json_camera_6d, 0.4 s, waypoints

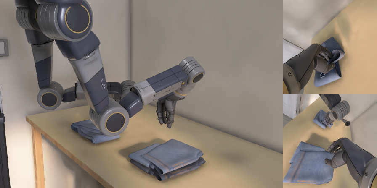R 89 102 1139, -2 97 25, -46 -23 86, 27, tips 15 26 125, 21 68 125, 4 68 125, -13 68 122, -27 70 109. L -128 140 1421, -10 93 35, 60 34 -73, 18, tips 15 -32 124, 21 -66 125, 4 -64 125, -12 -61 122, -28 -63 110. Base. Camera 533, 1 -97 -24
{"right": {"position": [0.089, 0.102, 1.139], "rotation": [-0.888, 0.100, -0.448, -0.459, -0.226, 0.859], "gripper": 0.027, "thumb": [0.015, 0.026, 0.125], "index": [0.021, 0.068, 0.125], "middle": [0.004, 0.068, 0.125], "ring": [-0.013, 0.068, 0.122], "little": [-0.027, 0.070, 0.109]}, "left": {"position": [-0.128, 0.140, 1.421], "rotation": [0.795, -0.135, 0.592, 0.598, 0.342, -0.725], "gripper": 0.018, "thumb": [0.015, -0.032, 0.124], "index": [0.021, -0.066, 0.125], "middle": [0.004, -0.064, 0.125], "ring": [-0.012, -0.061, 0.122], "little": [-0.028, -0.063, 0.110]}, "base": [0.000, 0.000, 0.000]}

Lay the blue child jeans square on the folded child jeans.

{"right": {"position": [0.088, 0.102, 1.139], "rotation": [-0.888, 0.100, -0.448, -0.459, -0.225, 0.859], "gripper": 0.026, "thumb": [0.015, 0.026, 0.124], "index": [0.021, 0.068, 0.125], "middle": [0.004, 0.069, 0.125], "ring": [-0.013, 0.067, 0.122], "little": [-0.027, 0.070, 0.109]}, "left": {"position": [-0.111, 0.141, 1.399], "rotation": [0.799, -0.134, 0.586, 0.600, 0.231, -0.766], "gripper": 0.019, "thumb": [0.015, -0.032, 0.124], "index": [0.021, -0.067, 0.125], "middle": [0.004, -0.065, 0.125], "ring": [-0.012, -0.062, 0.122], "little": [-0.028, -0.064, 0.110]}, "base": [0.000, 0.000, 0.000]}
